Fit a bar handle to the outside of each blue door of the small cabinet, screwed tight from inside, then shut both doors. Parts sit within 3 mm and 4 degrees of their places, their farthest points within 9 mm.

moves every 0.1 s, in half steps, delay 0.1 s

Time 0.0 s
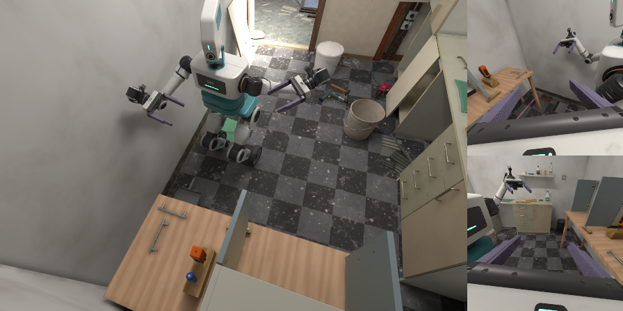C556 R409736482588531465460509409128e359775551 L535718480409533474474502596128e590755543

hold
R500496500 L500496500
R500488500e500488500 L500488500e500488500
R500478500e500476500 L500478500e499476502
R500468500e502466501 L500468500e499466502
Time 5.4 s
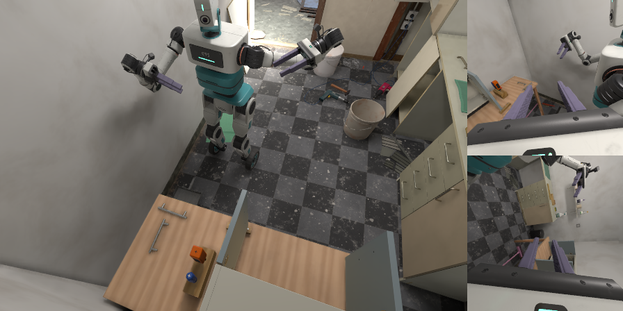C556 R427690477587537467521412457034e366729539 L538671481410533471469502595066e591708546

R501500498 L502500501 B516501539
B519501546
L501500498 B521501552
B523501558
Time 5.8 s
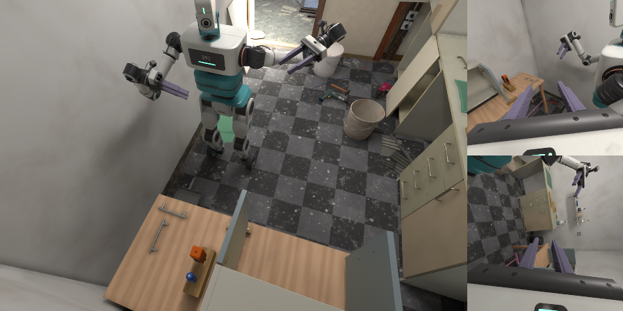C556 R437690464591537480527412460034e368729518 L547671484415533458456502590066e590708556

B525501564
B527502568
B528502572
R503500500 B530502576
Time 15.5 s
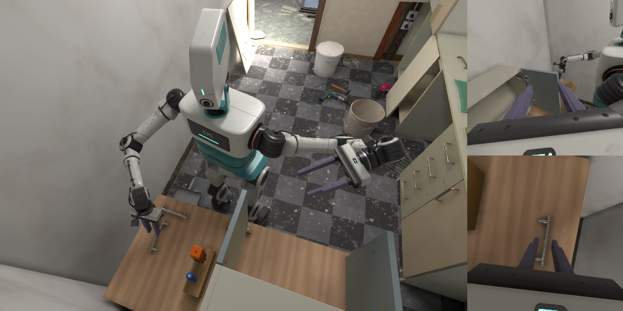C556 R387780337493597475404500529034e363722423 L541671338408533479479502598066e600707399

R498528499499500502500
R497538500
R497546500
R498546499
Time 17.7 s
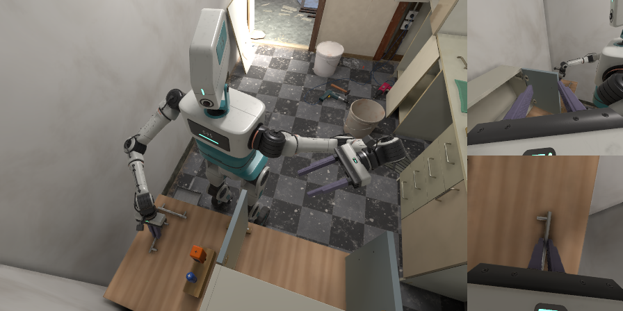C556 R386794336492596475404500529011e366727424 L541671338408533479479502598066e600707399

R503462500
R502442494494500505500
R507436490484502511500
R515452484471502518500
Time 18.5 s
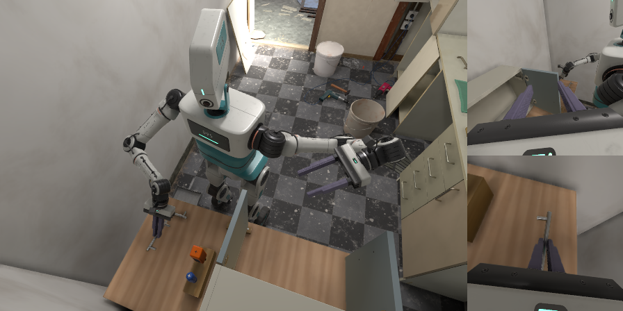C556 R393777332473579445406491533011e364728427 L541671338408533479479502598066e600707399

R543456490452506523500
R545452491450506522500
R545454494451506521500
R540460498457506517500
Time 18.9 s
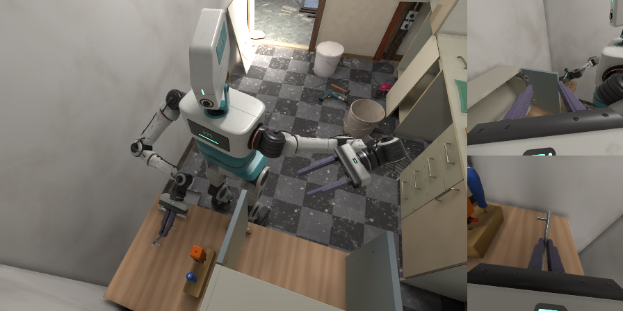C556 R403768330459548422410489541011e369736428 L541671338408533479479502598066e600707399

R531466499465506513500
R520476500475504509500
R513484500484502505500
R508490499489500504500
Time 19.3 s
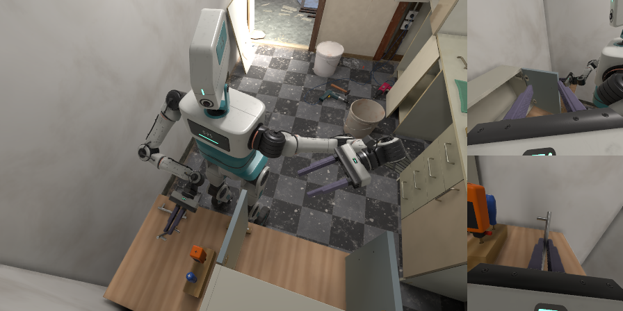C556 R409762330453525416412492547011e376742427 L541671338408533479479502598066e600707399

R504494501495500504500
hold
hold
hold
B499500498
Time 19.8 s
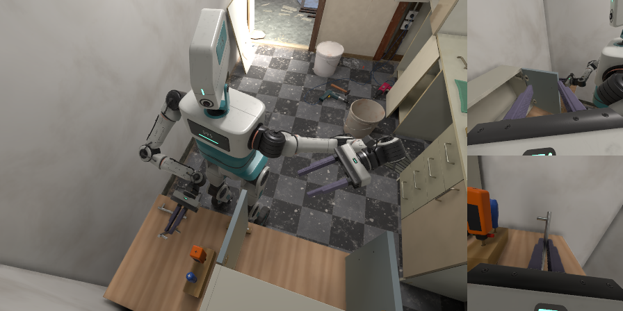C556 R410761330452521415412493547011e378743426 L541671338408533479479502598066e600707399

B496500491
B491500481
B485500471
R499498502 B481501462
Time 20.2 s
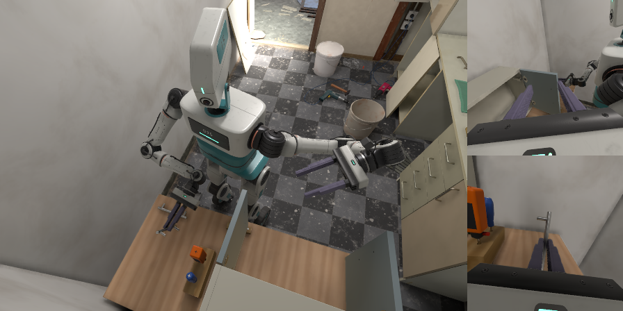C556 R406761337448521417415492552011e379743435 L538671338407533484484502599066e600707396

L499500502 B477501454
R499500502 L498500499 B474501446
B470502439
R500500503499502502500 B467502433
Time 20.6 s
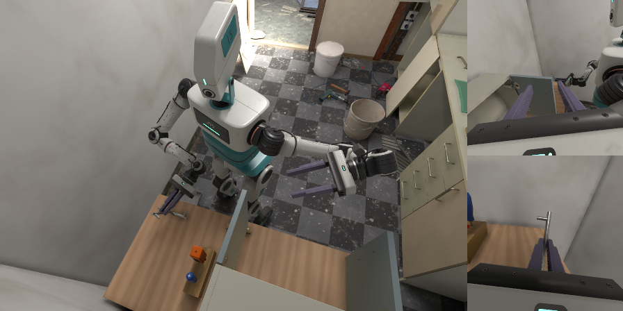C556 R399761356437521425423492563011e384743453 L529671339406533497498502600066e599707389

R502498501 B465502429
B464503425
B462503422
B462503421
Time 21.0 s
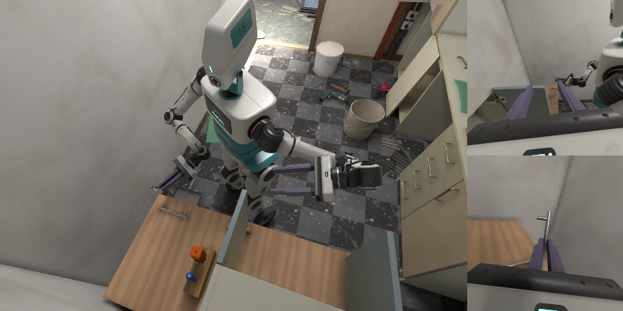C556 R393761394419521444442492581011e406743494 L514671343408533521523502597066e594707372

L500500500 B462503422
B463503424
B464502426
B466502429
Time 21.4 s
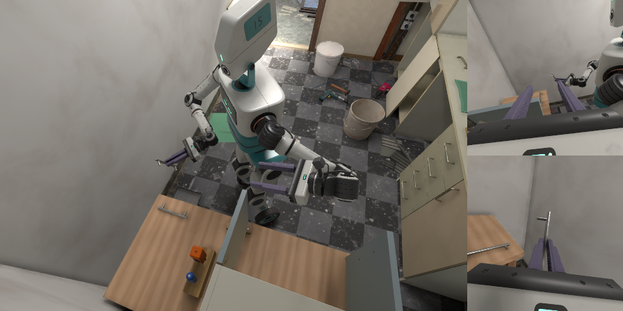C556 R395761424410520462460492591011e425743516 L503671350414533540543502590066e589707363

B468502434
L501500498 B471502441
B475501448
B479501456
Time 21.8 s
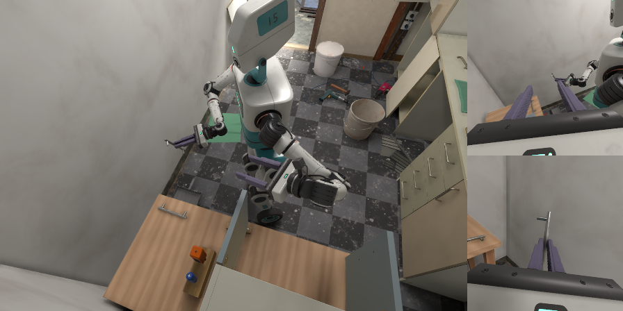C556 R404761455404520482481492598011e457743541 L494671359425533557561502579066e578707352

R498500499 L500500500 B483500465
R500500497 B487500474
B492500483
R500500497 L501500498 B496500493
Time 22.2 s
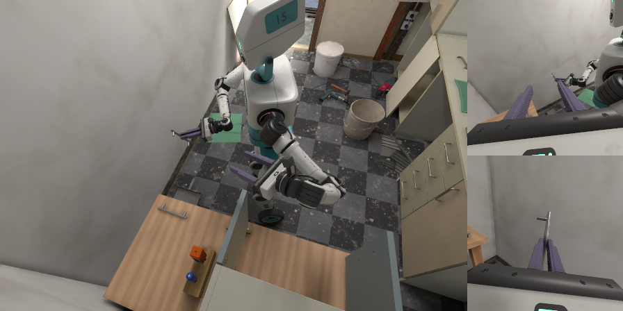C556 R409761466403520491489492599011e470743547 L491670363430533564568502573066e574707349

hold
hold
hold
R500500500498498499500
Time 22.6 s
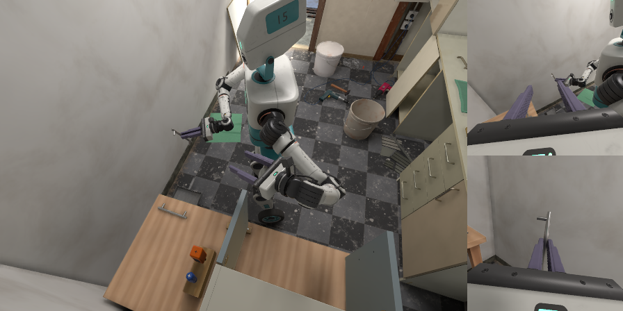C556 R409761466403520491489492599011e470743547 L491671363430533564568502573066e575707349

hold
hold
hold
R504498498498496503500 L498500496506496489500
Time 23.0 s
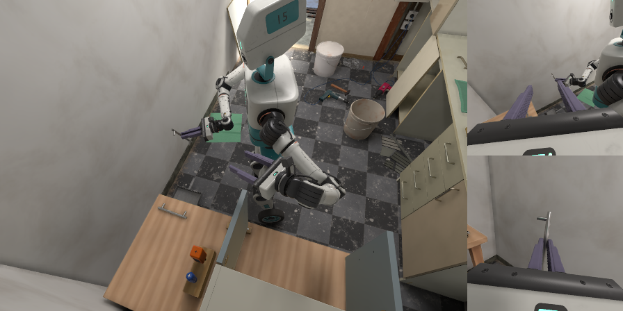C556 R409761466403521490488493599011e470743547 L491671363430533564568502573066e575707349

R508494496496492505500 L496500489514490475500
R512492491497488508500 L493498482522484461500
R515486484496486512500 L490500477529478449500
R521478473498484516500 L488502473531474440500
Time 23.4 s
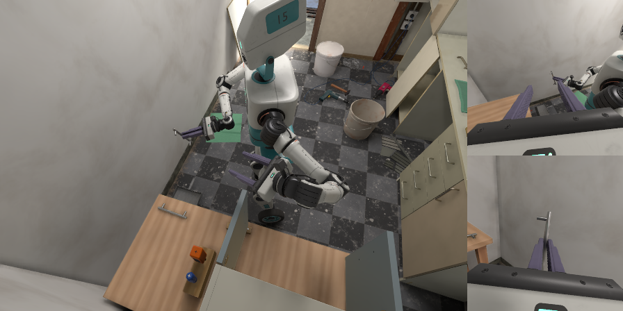C556 R411760464403516483482495598011e470742550 L490670360433540562558477578066e576701348

R524468463503482520500 L485502471532470436500
R523460457506482522500 L483504469531468433500
R522456459507482520500 L479508469528466434500
R521458463505482519500 L473512469526462434500
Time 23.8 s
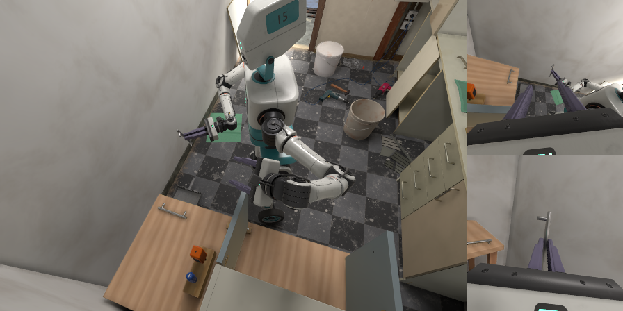C556 R417751455405501469469488594011e469741550 L486671352445559559512436576066e572678346

R519462469504482521500 L469516471524460435500
R514470478500482520500 L465522470523458437500
R513482487498484516500 L459528468520454437500
R509490492496488512500 L455536470518450441500
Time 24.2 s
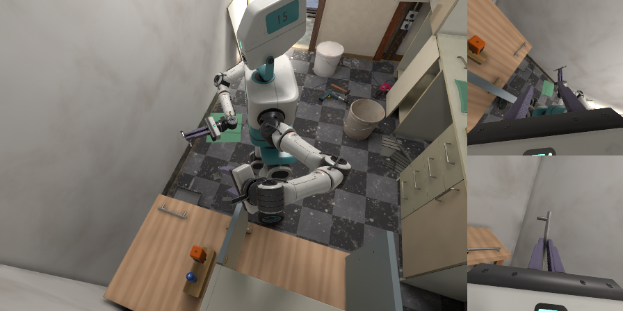C556 R421745450411488456459482589011e467738552 L478676345460573555455432558066e561661345

R507496498497492508500 L452542471515448444500
R504498501498496506500 L449546468513446447500
R503500500496498505500 L446552469509444449500
R501502498498498503500e496496499 L444562467507438452500
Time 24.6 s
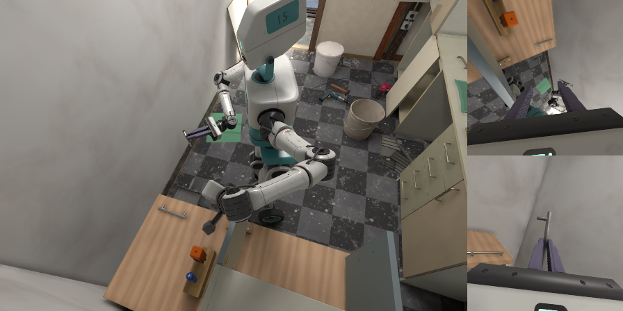C556 R422744450413483453456481588011e468738553 L469685339470581550417452528066e551652345

R503500500499498502500 L445568463504432452500
L447574457499430456500
L450578454496430459500
L455580450492428464500
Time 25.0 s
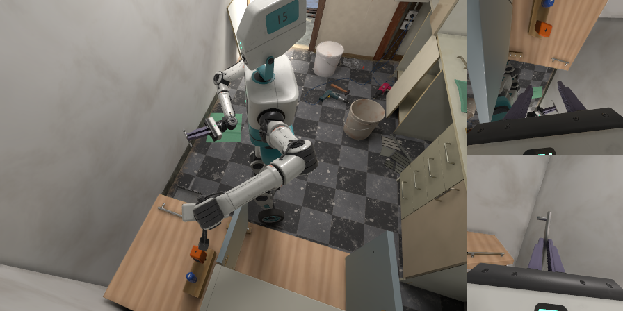C556 R422744450414482453455482588011e467737553 L457700331478590539403485480066e536644346

L463580449488428466500
L473576446485434471500
L479572446484438475500
L487572445483440477500
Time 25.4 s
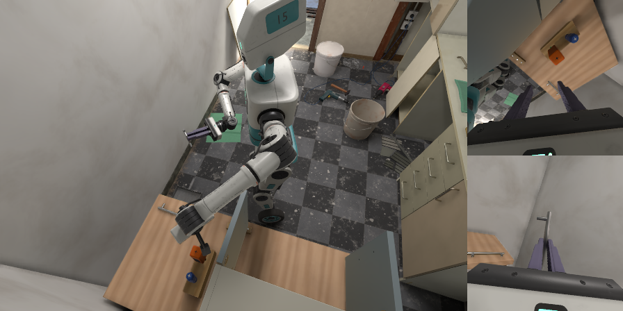C556 R422744450414482453456482588011e467737553 L449718319486597521425504434066e520640349

L493568444481444478500
L495558451482452484500
L496544462486462489500
L501530473489476491500
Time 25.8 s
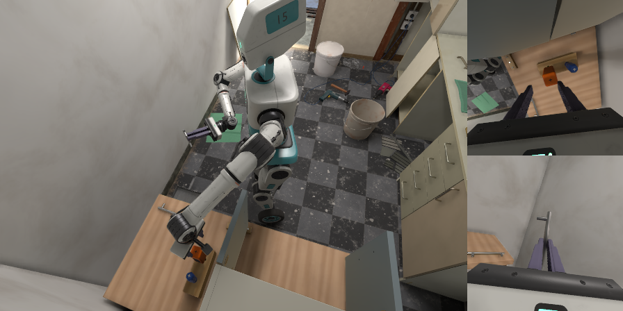C556 R422744449414482453455482588011e467737553 L448733307497600504460502408066e504642352

L501518483492486494500e484510498
L500510490497490498500e498510493
L499506494498494499500e503508492
hold
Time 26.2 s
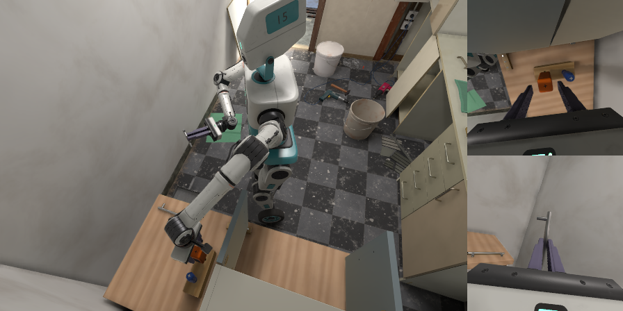C556 R422744449414482452455482588011e467737553 L448736304500600500468500405066e501644351

hold
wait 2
L500502500
hold
L500502500
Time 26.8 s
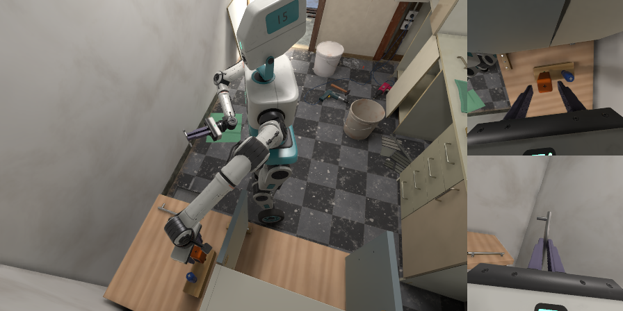C556 R422744450414482452455482588011e467737553 L448736304500600500468500405066e502644351

L499504502
L498508503
L498514503
L499522502
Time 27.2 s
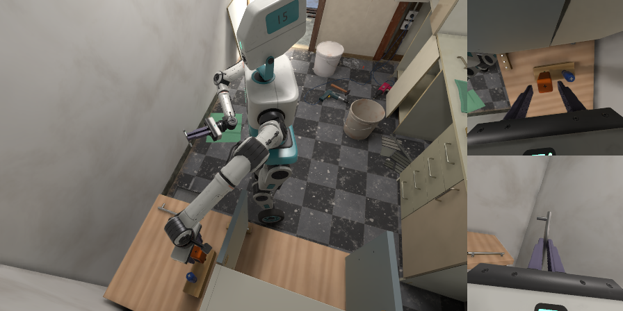C556 R422744449414482452455482588011e467737553 L447737305500600500468500405066e501645350

L500548500
L500574500
L500586500
L500586500
